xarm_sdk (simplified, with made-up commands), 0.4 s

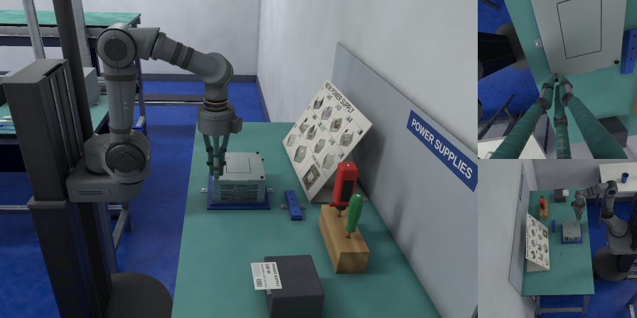R 395 -119 121, 1 0 -100, 87 50 1, 12. Base. Camera 400 -1067 688, 5 87 -48, 100 -4 3
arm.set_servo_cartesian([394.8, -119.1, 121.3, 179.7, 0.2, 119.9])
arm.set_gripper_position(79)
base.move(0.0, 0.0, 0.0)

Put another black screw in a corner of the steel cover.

arm.set_servo_cartesian([394.2, -114.8, 122.9, 179.8, 0.3, 119.9])
arm.set_gripper_position(67)
base.move(-0.1, 0.0, 0.0)
